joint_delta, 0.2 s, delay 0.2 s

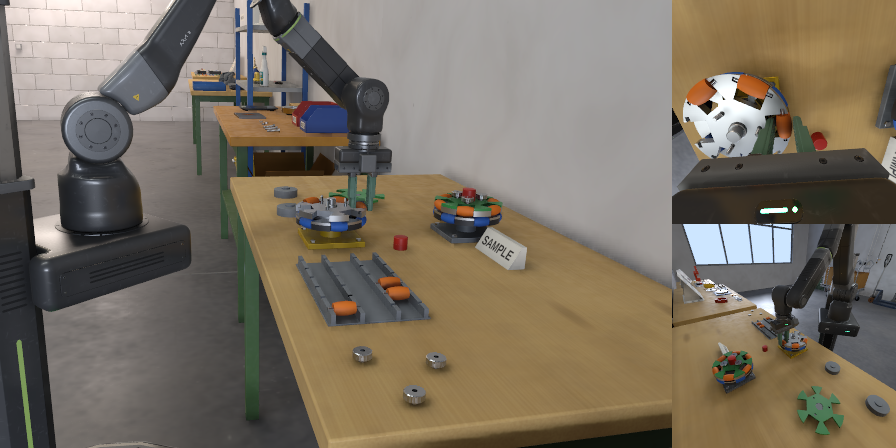R joints 30 46 86 0 48 -79, 470 -310 76, 0 0 -100, 76 -65 0, 26. Torso joints 480. Base. Camera -584 -1010 388, 78 56 -27, 59 -80 3

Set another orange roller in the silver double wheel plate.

R500483496500519500500
